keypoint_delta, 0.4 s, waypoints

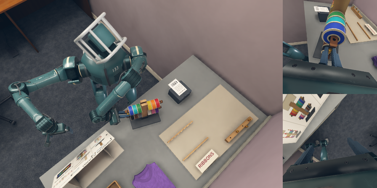R -489 1112 246, 0 100 0, -98 0 -18, 110. L -106 1131 371, 78 57 24, 29 0 -96, 12. Base. Camera 1274, -1 91 41, 100 1 0

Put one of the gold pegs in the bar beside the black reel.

R500500500 L501505501498499505501499496
